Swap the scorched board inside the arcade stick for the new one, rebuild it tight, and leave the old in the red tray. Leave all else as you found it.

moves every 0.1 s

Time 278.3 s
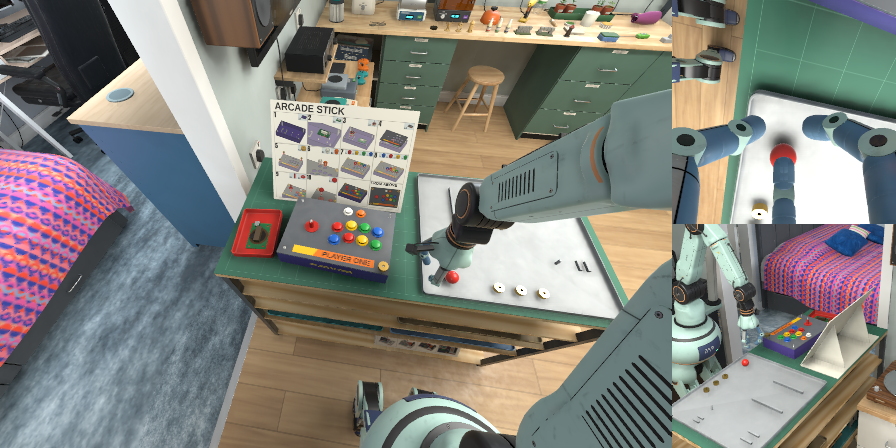C556 R562647315499600500537500593034t500475646i522513646m478513646e556513266

R552508494500476499500
R553508495500476499500
R553508495500476498500
R553508495500476498500
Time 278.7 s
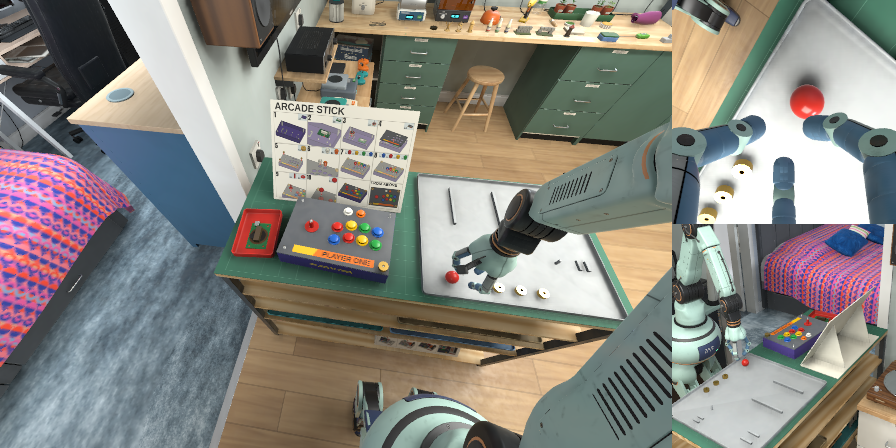C556 R584650312499600500502500600034t500475646i522513646m478513646e565515268

R548508495500476499500
R542507496500477499500
R533506497500480498500
R522506498500484499500
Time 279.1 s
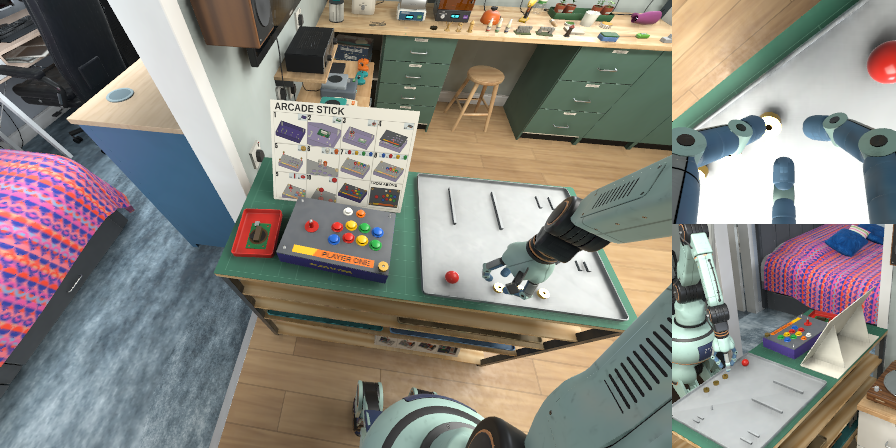C556 R602653310500600500469500595034t500475646i522513646m478513646e574519271

R511505499500491499500
hold
hold
hold
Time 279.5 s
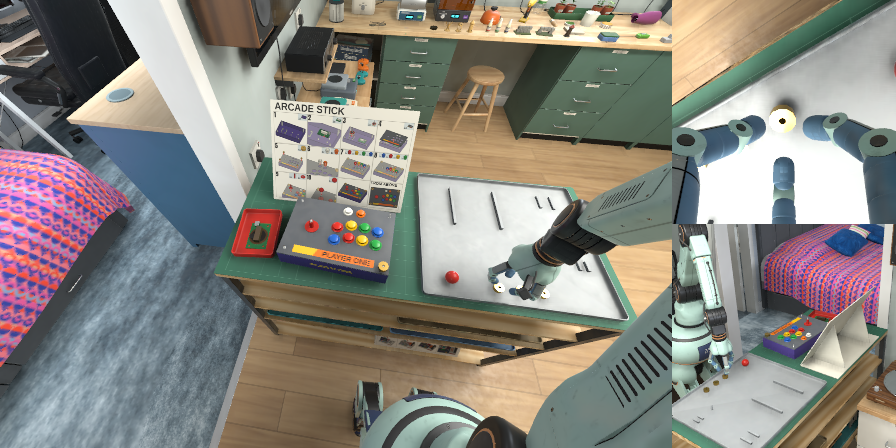C556 R605654310500600500461500592034t500475646i522513646m478513646e576520272

R500505500500498500500
R500511499499496500500
R500514499499494500500
R499514500500493500500
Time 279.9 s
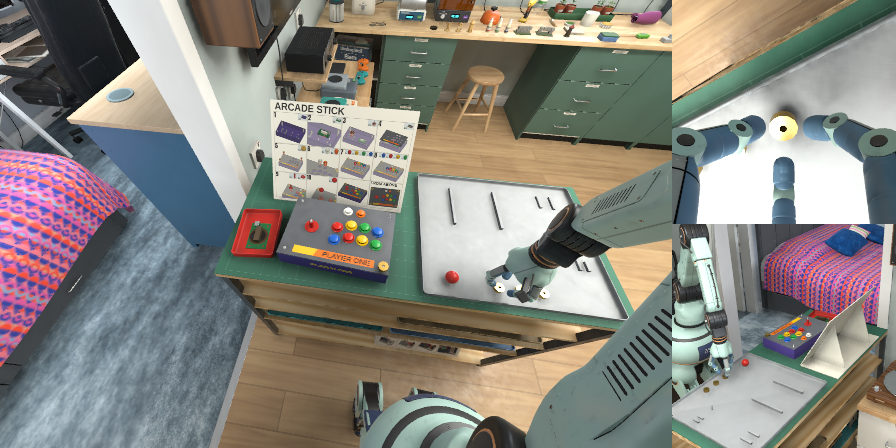C556 R605658310500600499457501590034t500475646i522513646m478513646e577522274

R500512500500494500500
R500510499500495500500t500504500i497498500m504498500
R500507500
R500504500t500505500i497498500m504498500
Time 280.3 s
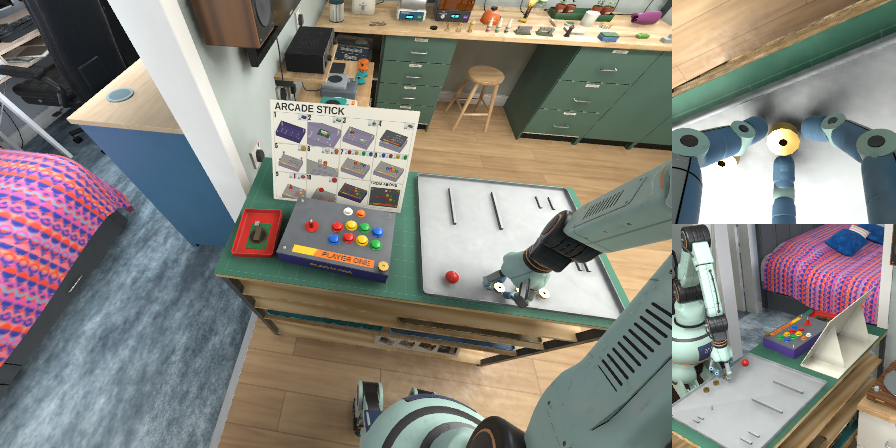C556 R605662310500600500450501587029t500478646i520512646m480511647e579524277

Rt500505500i496498500m504498500
Ri496498500m504498500
Ri496498500
Rt500504498i495497498m505497497
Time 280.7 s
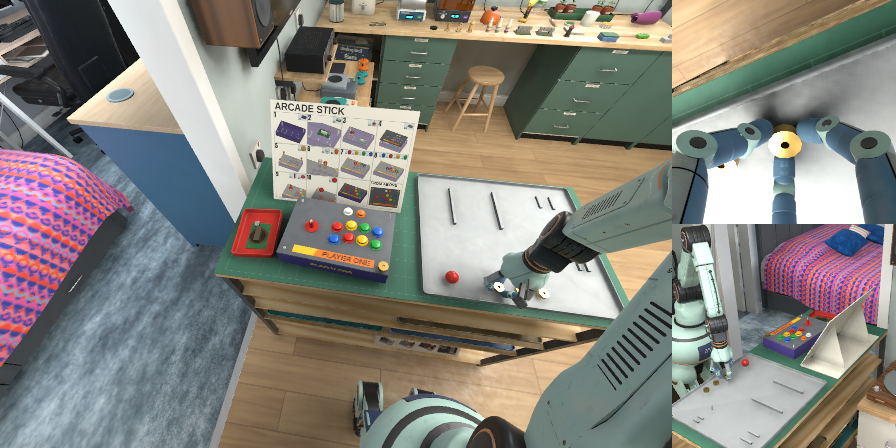C556 R605663310500600500450500587022t500482647i517510647m483510647e579524277

R500499500500499500500t500509495i490494494m511493493
R500492500500494500500t500512494i485491491m516490491
R498482501500487500500
R490474505500479500500i487493493m515491492
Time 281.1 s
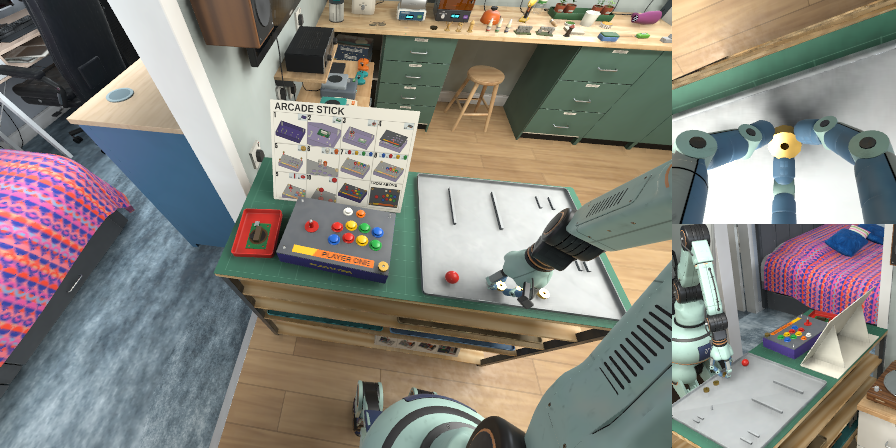C556 R605659310500600500442500581019t500483646i516508645m484509646e577522275

R479471510500473500500
R464478517500471500500
R453487523500471500500
R447491526500471500500
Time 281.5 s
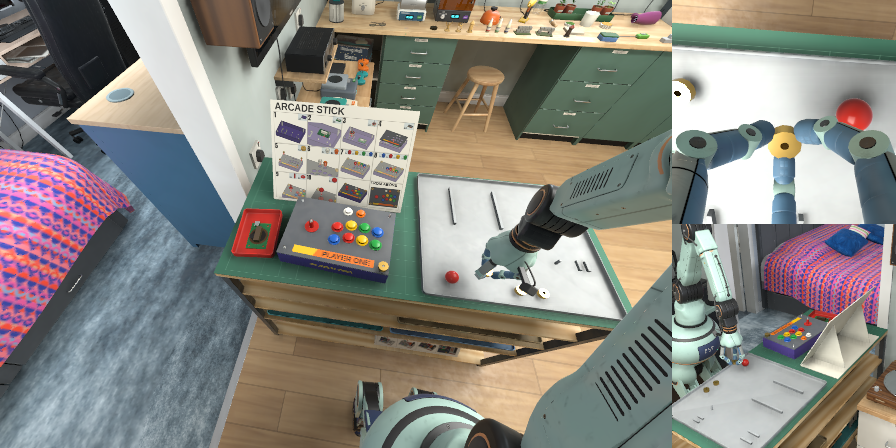C556 R591650317501600500414501551019t500483646i516508645m484509646e567517271

R446491526500471501500
R446492526500470501500
R447492526500470501500
R446492526500471501500
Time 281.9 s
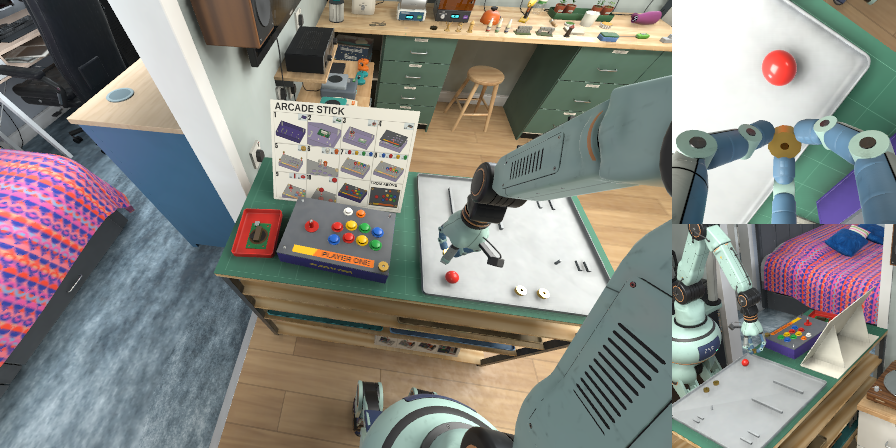C556 R568646328501600500400501508019t500483646i516508645m484509646e558517273

R446492527500471501500
R447493526500471501500
R447494526500471501500
R446496526501470501500i486494493
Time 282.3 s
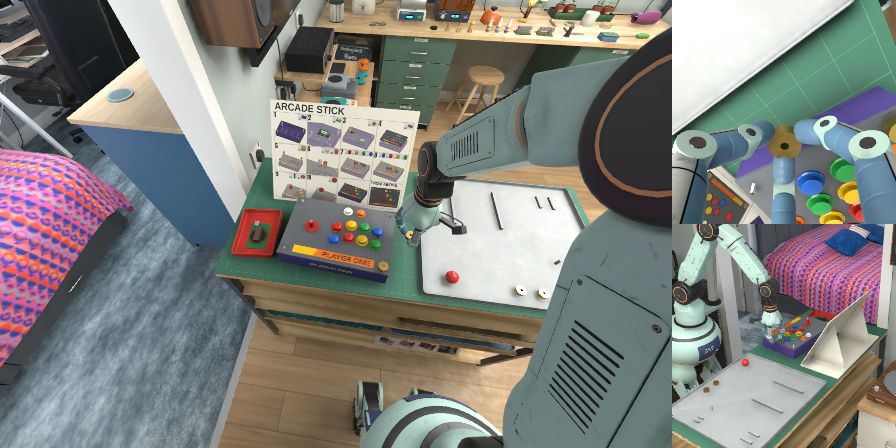C556 R544643339501600500406501465019t500483646i516508645m484509646e549520278

R445498526501470501500
R446499526500471501500
R446499527500471501500
R446499527500470501500
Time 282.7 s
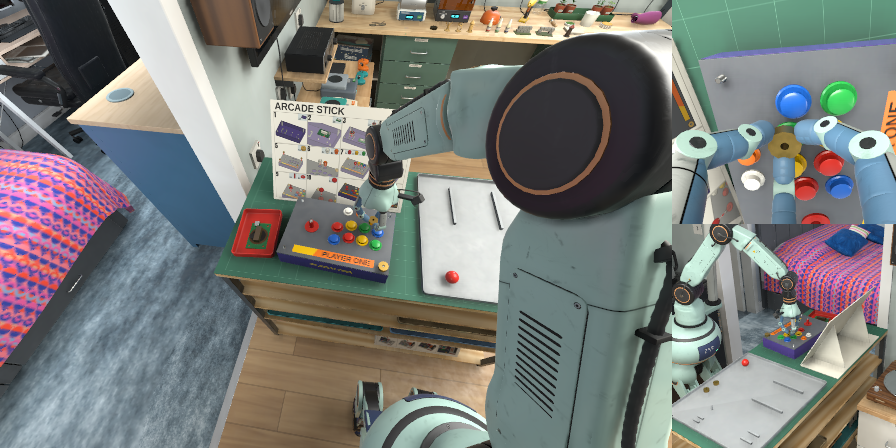C556 R521642350501600500431501428019t500483646i515509645m484509646e539526285

R446499526501470501500
R447499525501471501500
R447499526500471501500
R447499526500471501500
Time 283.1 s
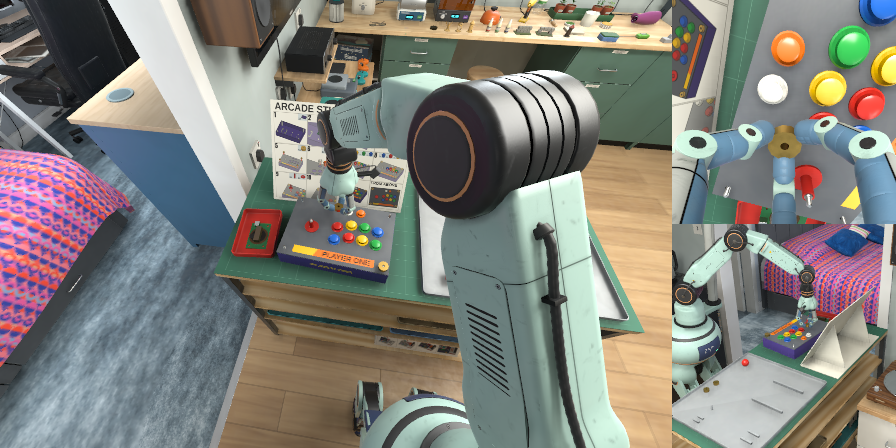C556 R497641362501600500469500405019t500483646i515509645m484509646e528536293

R447499525501471501500
R454499522501471501500
R463499518501472501500
R474499513501477501500
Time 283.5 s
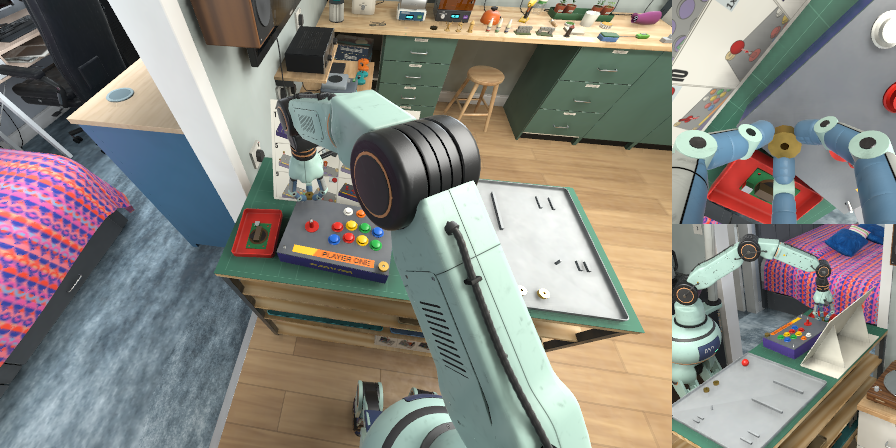C556 R477641371500600500513500401019t500483646i515509645m484509646e517550299

R484500508500483500500i486494493m514490492
R492500504500491500500
hold
hold
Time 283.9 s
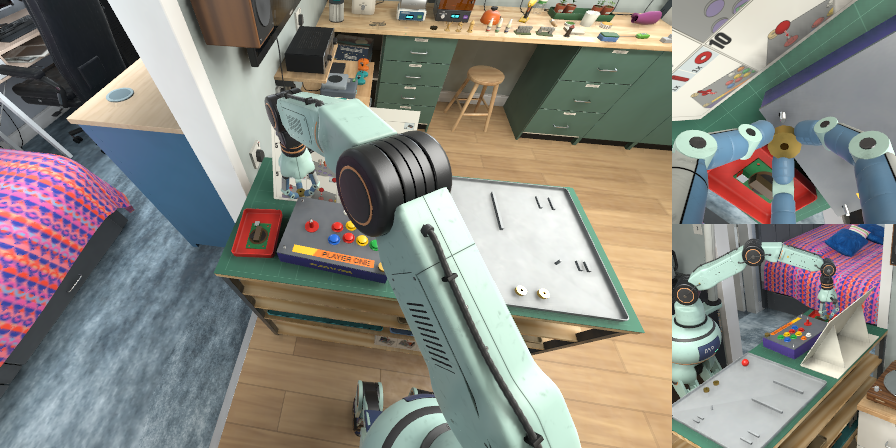C556 R473640373500600500528500404019t500483646i515509645m484508646e514555301

hold
R500501500
R500503501
R500505502
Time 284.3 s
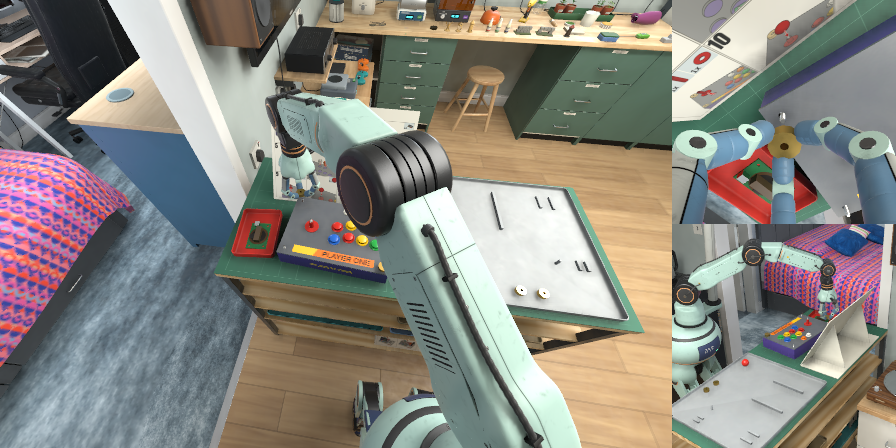C556 R473641373500600500528500404019t500483646i515509645m484508646e514555301

R500506502
R500506501
R500505500
R500505500
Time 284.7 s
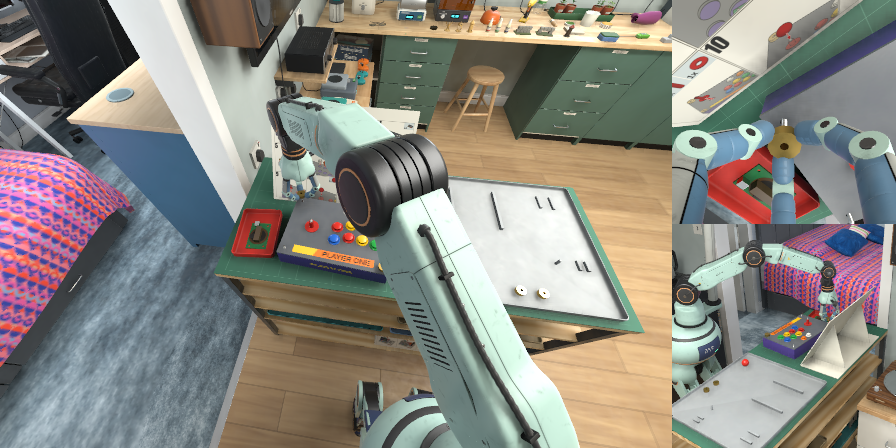C556 R473644374500600500528500404019t500483646i515509645m484508646e514557302

R500506500
R500506500
R500505500i487493493m515491491
R500504500
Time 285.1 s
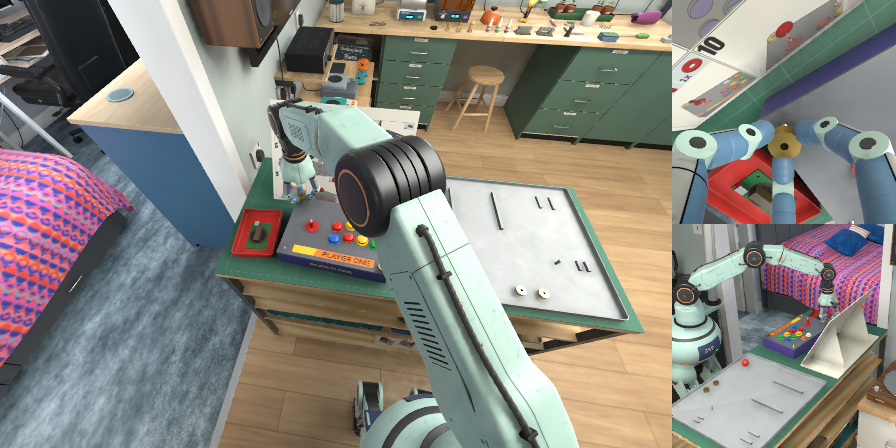C556 R473646374500600500528500404019t500483646i515509645m484508646e514558302

R500505500
R500505500
R500504500
R500503500
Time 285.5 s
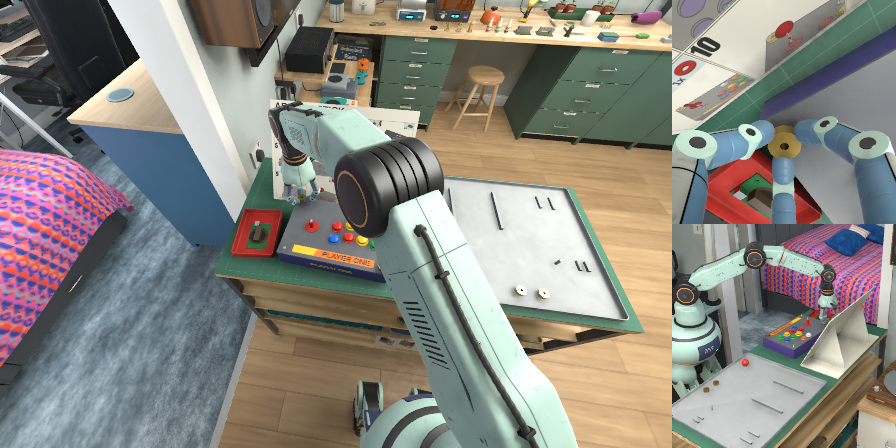C556 R473648374500600500528500404019t500483646i515509645m484509646e513558302

R500503500
R500503500
hold
R500500500
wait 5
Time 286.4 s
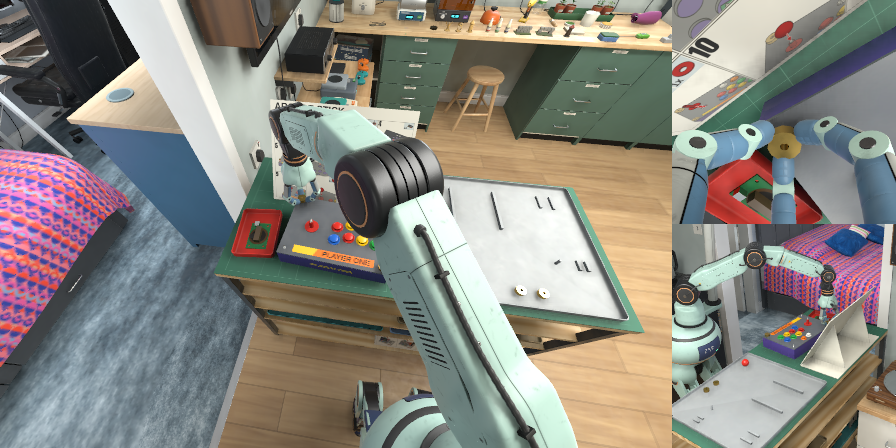C556 R473648374500600500528500404019t500483646i515509645m484509645e513558302

R499500500500524500500
R499500499500549500500
R499500499500559500500
R500500500500560500500
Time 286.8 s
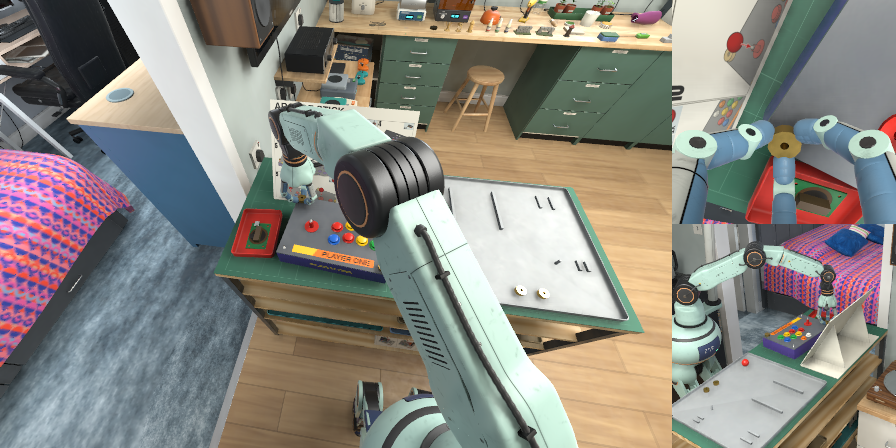C556 R473648374500600501471501404019t500483646i516508645m485509645e513558302

R499500500500560500500
R499500500500559500500
R499500500499560500500i486495493m514491492
R499500500499560501500
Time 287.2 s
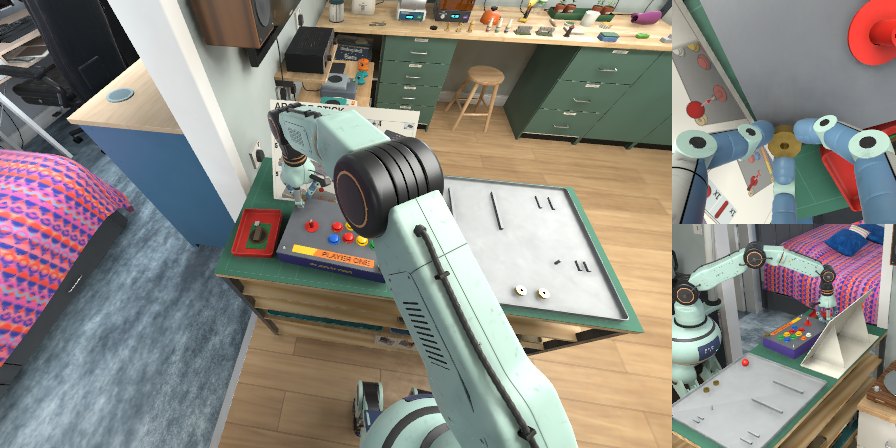C556 R473648374501600500407501463019t500483646i516508645m485509645e513558302

R499500500500560500500
R499500500500559500500
R499500500500560500500
R499500501500560500500
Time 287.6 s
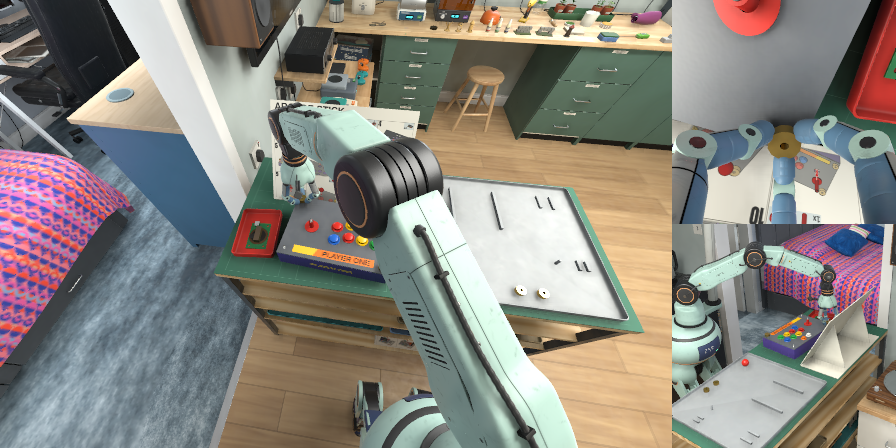C556 R473648374501600500413501549019t500483646i516508645m485509645e513558302

R499500501500560500500
R500500501500560501500
R500500501500560501500i486496493
R500500501500560500500
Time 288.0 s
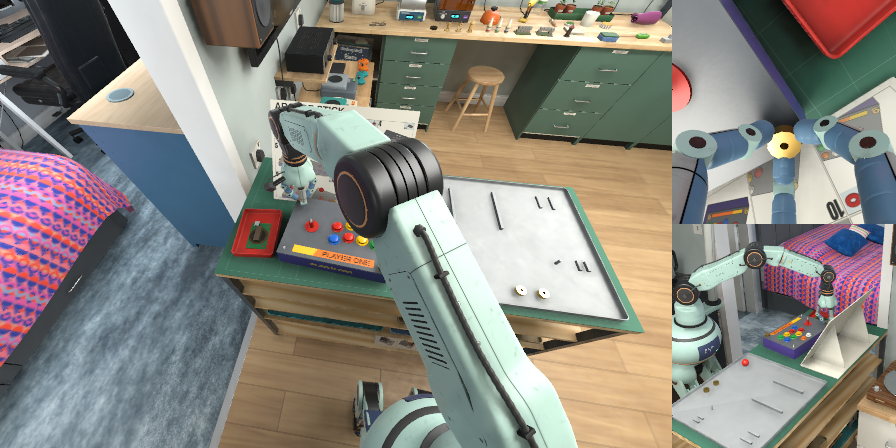C556 R473648374500600500485500599019t500483646i516508645m485509645e513559303

R500500501500559500500
R500500501500560500500
R500500500500560500500
R500500500500560500500
